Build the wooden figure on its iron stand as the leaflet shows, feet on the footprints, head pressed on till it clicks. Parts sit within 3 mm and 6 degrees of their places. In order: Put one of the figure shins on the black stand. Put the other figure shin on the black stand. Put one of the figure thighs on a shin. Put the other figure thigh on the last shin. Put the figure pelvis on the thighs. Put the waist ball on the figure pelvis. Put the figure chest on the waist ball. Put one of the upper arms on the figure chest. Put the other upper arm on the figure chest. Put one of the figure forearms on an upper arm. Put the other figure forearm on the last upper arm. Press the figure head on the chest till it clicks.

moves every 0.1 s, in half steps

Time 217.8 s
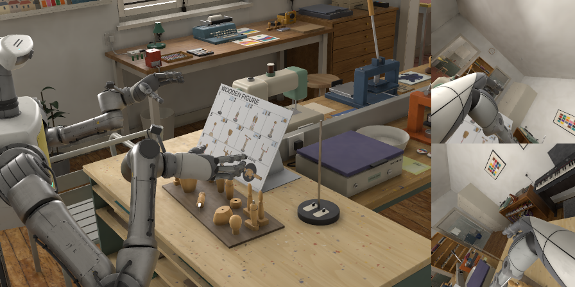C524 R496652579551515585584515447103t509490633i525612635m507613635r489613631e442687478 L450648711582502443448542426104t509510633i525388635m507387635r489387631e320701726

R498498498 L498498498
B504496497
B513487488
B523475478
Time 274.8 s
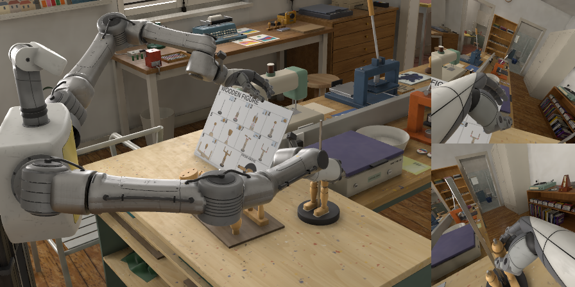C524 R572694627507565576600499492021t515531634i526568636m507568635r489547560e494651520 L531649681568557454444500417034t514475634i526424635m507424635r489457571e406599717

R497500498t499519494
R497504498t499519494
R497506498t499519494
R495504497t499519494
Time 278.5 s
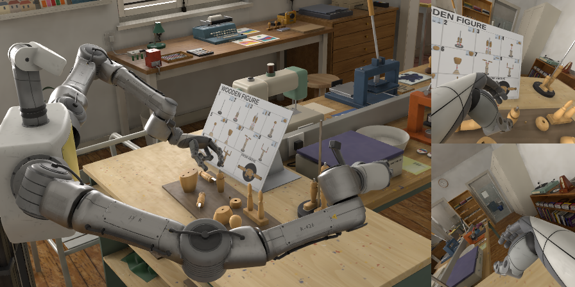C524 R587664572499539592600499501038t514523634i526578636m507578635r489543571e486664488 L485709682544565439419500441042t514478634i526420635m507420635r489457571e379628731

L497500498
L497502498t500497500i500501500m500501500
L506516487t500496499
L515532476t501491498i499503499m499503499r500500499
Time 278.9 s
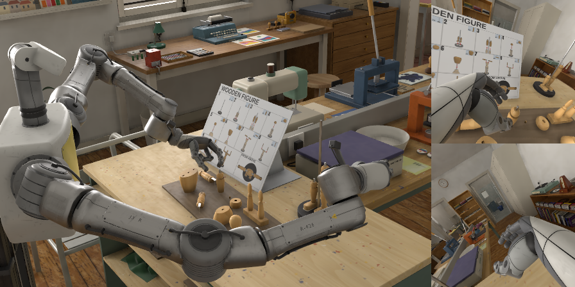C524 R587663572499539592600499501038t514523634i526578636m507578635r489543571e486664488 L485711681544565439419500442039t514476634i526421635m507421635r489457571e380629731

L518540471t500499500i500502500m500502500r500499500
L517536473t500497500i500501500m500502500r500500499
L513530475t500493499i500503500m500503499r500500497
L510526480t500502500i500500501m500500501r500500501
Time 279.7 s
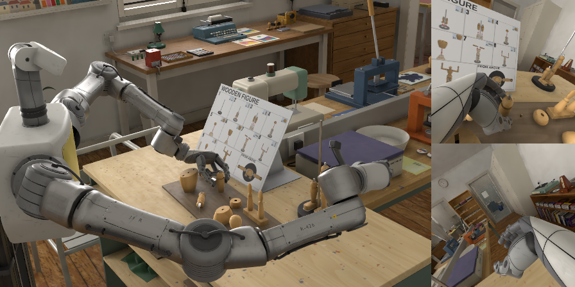C524 R587664572499539592600499501038t514523634i526578636m507578635r489543571e486664488 L490721674544565439419500441035t514475634i526423635m507423636r489456571e386644732

Lt501496500i500505500m500506499
Lt501495500i500505500
Lt501495500i500506500m500505500
Lt501496500i500505500m500504500
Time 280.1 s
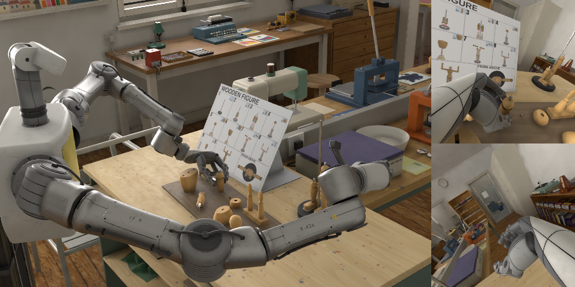C524 R587664572499539592600499501038t514523634i526578636m507578635r489543571e486664488 L490721674544565439419500441026t515471634i526429636m507429635r489456571e386644732

Lt500501500i500506500m500505500
Lt500498499i500502499m500501499
Lt501489497i499504498m500503498r500500498
Lt502481495i499506497m499505497r500500497
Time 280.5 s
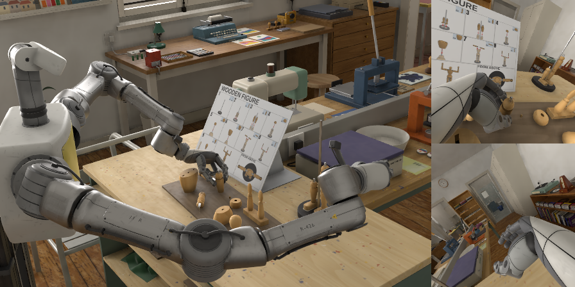C524 R587664572499539592600499501038t514523634i526578636m507578635r489543571e486664488 L490721674544565439419500441024t515471634i526431635m507431635r489456571e386644732

Lt502480495i498509498m499507498r500500497
Lt501482495m499508497r500500497
Lt501483495i498510497r500500497
Lt501484495m500508497r500500497
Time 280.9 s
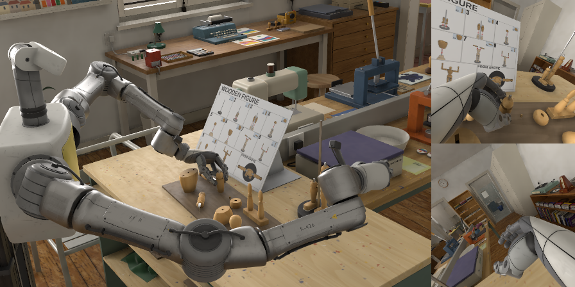C524 R587664572499539592600499501038t514523634i526578636m507578635r489543571e486664488 L490721674544565439419500441021t516468634i525431636m506431635r489456566e386644732

Lt501484495r500500497
Lt501484495r500499497
L499496497t501483495r500499497
L499478497t501483495r500499497e497498501
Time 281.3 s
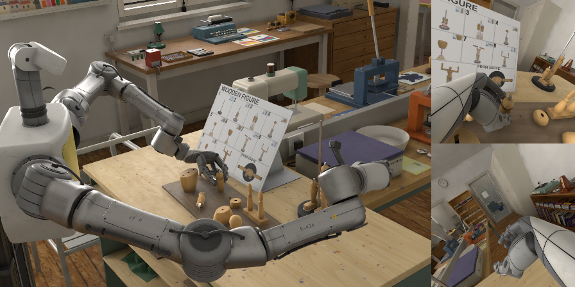C524 R587664572499539592600499501038t514523634i526578636m507578635r489543571e486664488 L490721674544565439419500441021t515469634i525431635m506431635r489455562e386644732

L503458495t501483495r500499498e493490500
L517450487t501483495e510494499
L538454477t500483495r500498499e528506497
L564456467t500483495
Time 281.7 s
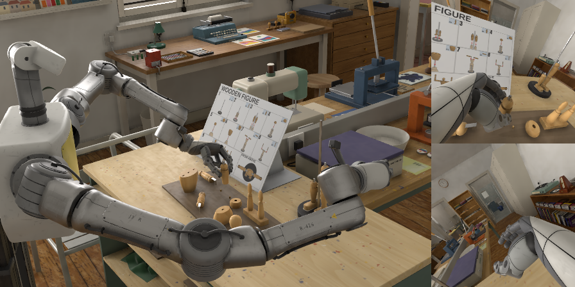C524 R587663572499539592600499501038t514523634i526578636m507578635r489543571e486663488 L496711671544566439419500441021t515469634i525431635m506431635r489454560e387642732

L577462461t500483495
R498498499 L586462455t500483495
L588464454t500483495
L588464454500500500500t500483495
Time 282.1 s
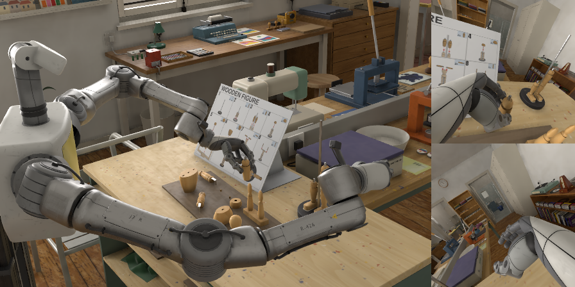C524 R587664572499539592600499501038t514523634i526578636m507578635r489543571e486663488 L515704662544566439419500442021t515469634i525431635m506431635r489453560e403646729

L588464454t500483495m500507498
L588464454t500483495e593504462
L591464454t500483495
L588464454502500501500t500483495
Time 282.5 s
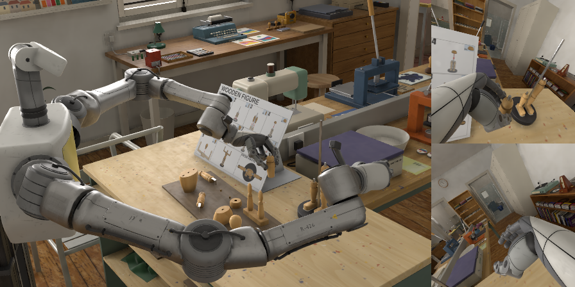C524 R587664572499539592600500501038t514523634i526578636m507578635r489543571e486664487 L535697653543566438419499442021t515469634i525431635m506431635r489453560e421647722

L588464454t499483495
L588464454t499483495
L588466454t499483495
L583472458t499483495
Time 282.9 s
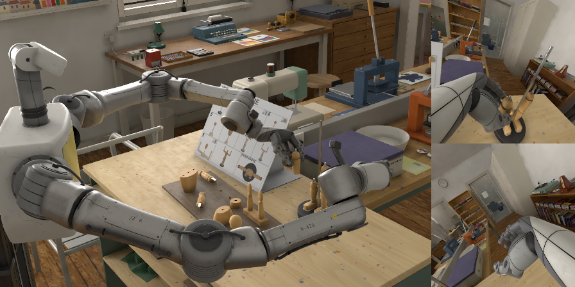C524 R587664572499539592600499501038t514523634i526578636m507578635r489543571e486664487 L554690643542567438418499442021t515469634i525431635m506431635r489453560e438646711

L575480465t499483495
L552498474t499483495m500507497
L531514484t499483495
L512516496t499483495
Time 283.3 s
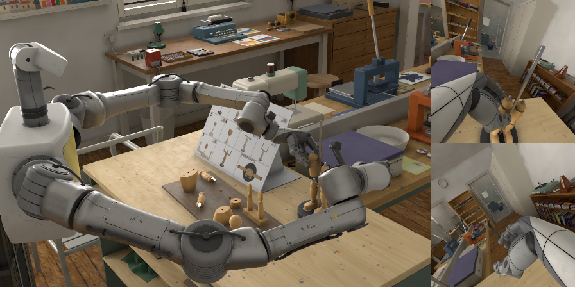C524 R587664572499539592600500501038t514523634i526578636m507578635r489543571e486664487 L564691638542567439418499442021t515469634i525431635m507431635r489453560e448648702

Lt499483495
L497500501t499483495
Lt499483495
Lt499483495
Lt499483495
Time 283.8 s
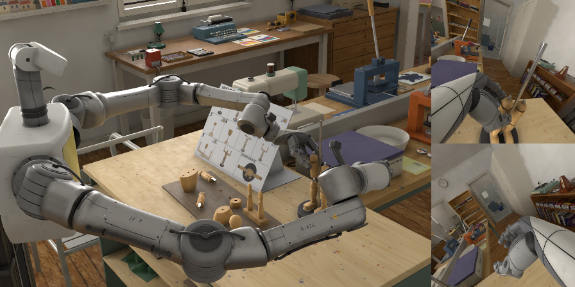C524 R587664572499539592600500501038t514523634i526578636m507578635r489543571e486664487 L565691638543566439419499442021t515469634i525431635m507431635r489453560e449649701

L497498501t498483495
L496498502t498483495
Lt498483495
Lt498483495
Lt498483495
Lt498483495
L498500499503500502500t498483495
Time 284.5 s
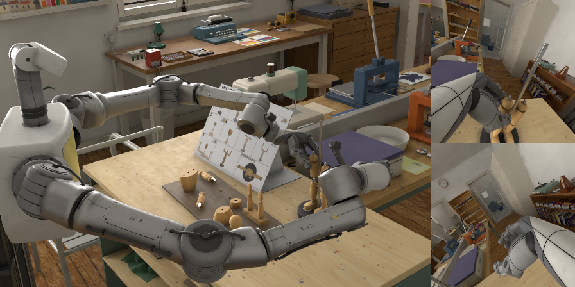C524 R587664572499539592600500501038t514523634i526578636m507578635r489543571e486664487 L564692639543566439419499442021t515469634i525431635m507431635r489453560e448649701

L498502499506500506500t498483495
L499504497506500506500t498483495
L498504499t498483495
L497504501t498483495
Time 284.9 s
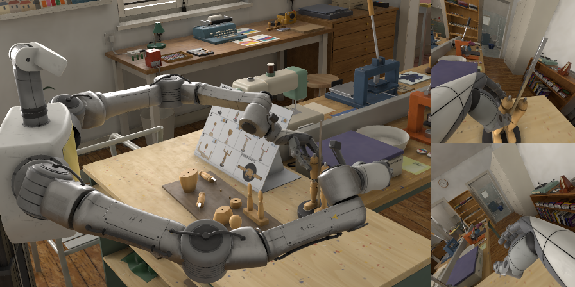C524 R587664572499539592600500501038t514523634i526578636m507578635r489543571e486664487 L565693639541570441419498442021t515469634i525431635m507431635r489453560e450648700

L497504501t498483495
L497504501t498483495
L497506501t497483495
L497504501t497483495
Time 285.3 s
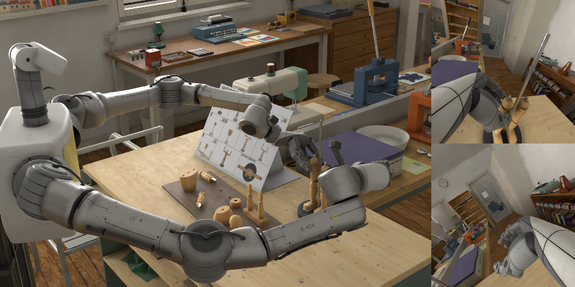C524 R587664572499539592600499501038t514523634i526578636m507578635r489543571e486664487 L565694639541570441419498442021t515469634i525431635m507431635r489453560e450648700

Lt497483495
Lt497483495
Lt497483495
Lt497483495
L498500499t497483495
L498504499t497483495
L496508500t497483495
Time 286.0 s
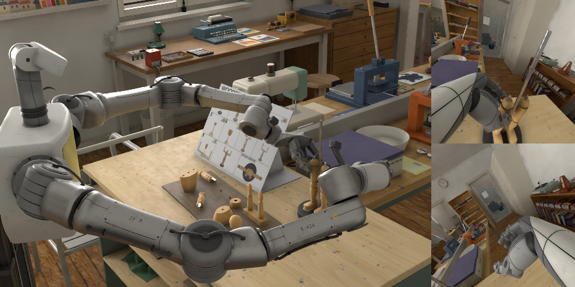C524 R587664572499539592600499501038t514523634i526578636m507578635r489543571e486664487 L565695639541570441419498442021t515469634i525431635m507431635r489453560e450649700

L496506500t497483495
Lt498491498i500505499m500504499
L498500499t500499500i500501500m500501500
L497502501t500501500i500499500m500499500
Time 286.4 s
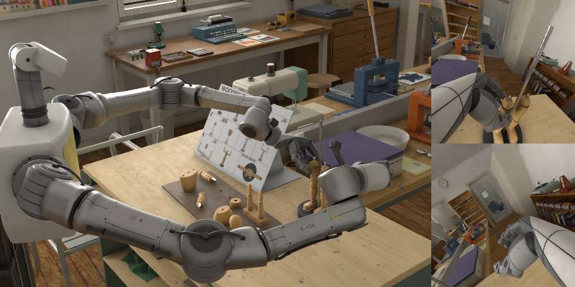C524 R587664572499539592600499501038t514523634i526578636m507578635r489543571e486664487 L565696639541570441419498442023t515470634i526431636m507431635r489453560e450650700

hold
L496500500i500499500m500499500
Lt500501500i500499500m500498500
Lt499504500i499495500m500495500
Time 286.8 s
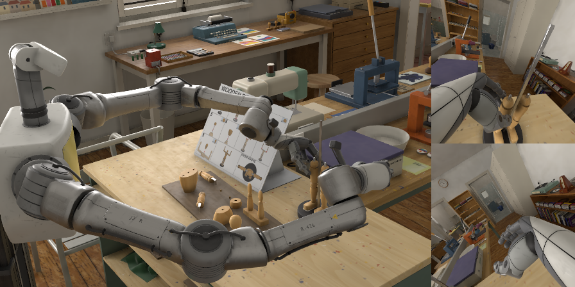C524 R587664572499539592600500501038t514523634i526578636m507578635r489543571e486664487 L565697639541570441419498442026t515471634i526428636m507429635r489453560e450650700

Lt499507500i499493500m500493500r500502505
Lt499505500i500494500r500503507
Lr500503507
Lr500501506
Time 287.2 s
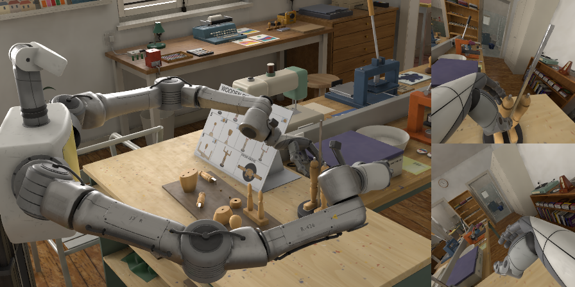C524 R587664572499539592600499501038t514523634i526578636m507578635r489543571e486664487 L565697639541570441419498442038t514477634i526422636m507423635r489456568e450650700

L494490506
L484470518r500500503
L469454526500496500500t500502500i500497500m500497500
L453448522501488498500t499506500i500494500m500493500
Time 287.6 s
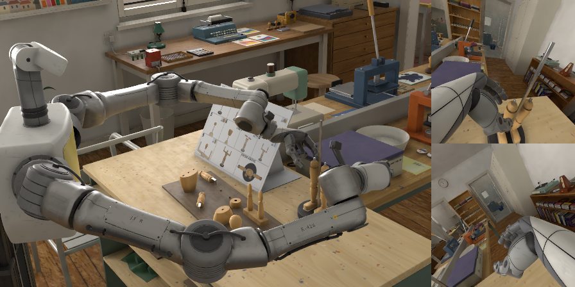C524 R587664572499539592600500501038t514523634i526578636m507578635r489543571e486664487 L561691643542570442420499440041t514478634i526420636m507421635r489456571e447647703

L440452509501480498500t499509500i500491500m500490500
L431462494500472500500t499508500i500493500
L427472480500464500500
L428478475500462500500
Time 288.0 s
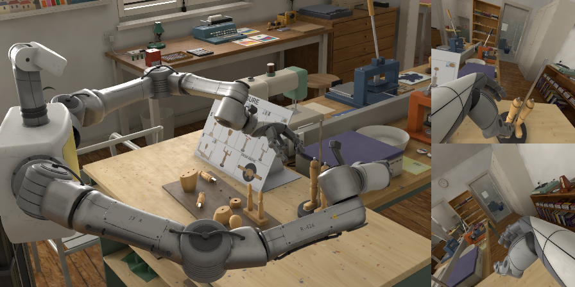C524 R587663572499539592600499501038t514523634i526578636m507578635r489543571e486664487 L547683642555569453435499424058t512486634i526412636m507412635r489456571e442642708

L430484472500462500500
L432488473500462500500
L430492472501460498500
L431498470503460499500
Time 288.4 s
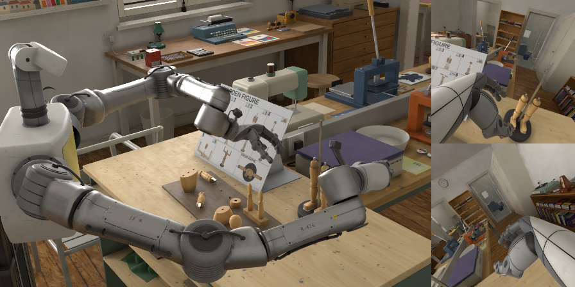C524 R587663572499539592600500501038t514523634i526578636m507578635r489543571e486664487 L533681637567568470459500409059t512487634i526412636m507412635r489456571e446641705

L431506470502462501500e549494448
L433514471500462500500e553482439
L433520471500460500500e554472430
L431526470500460500500e556480424
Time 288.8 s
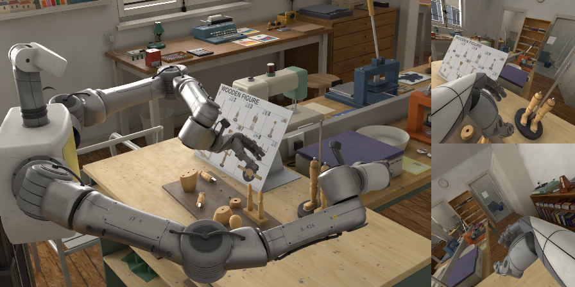C524 R587664572499539592600500501038t514523634i526578636m507578635r489543571e486664487 L520685633573567489485500401059t512487634i526412636m507412635r489456571e455638694

L432534469502462501500e555466414
R497496501500500500500 L432540469502462501500e555436395
L430548472502460501500e551436383
L433548474502458501500e544454379
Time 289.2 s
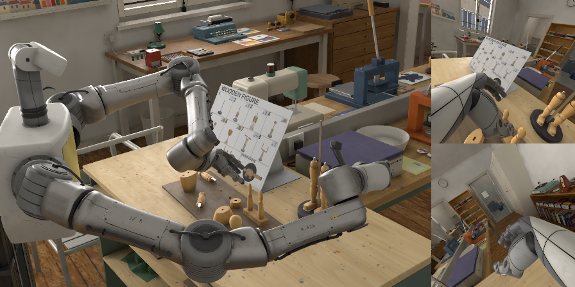C524 R587664571499539592600500501038t514523634i526578636m507578635r489543571e486664488 L506693627574566509512500401059t512487634i526412636m507412635r489456571e466627674

L432554476502460501500e537484386
L433558474502460501500e530506396
L433560474500460500500e525520402
L435562475499462502500e518528416
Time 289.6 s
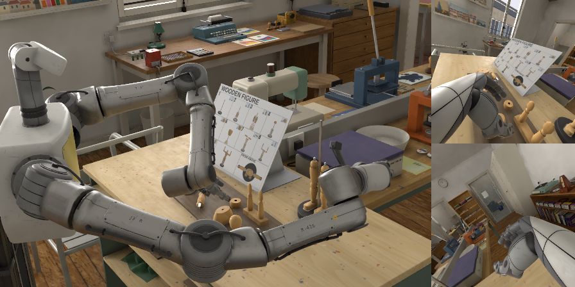C524 R587664571499539592600500501038t514523634i526578636m507578635r489543571e486664488 L492706623570565530539500408059t512487634i526412636m507412635r489456571e473627652

L443554478499466502500e512526429
L454542483500474500500e507520440
L469526490500482500500e504510457
L483514496
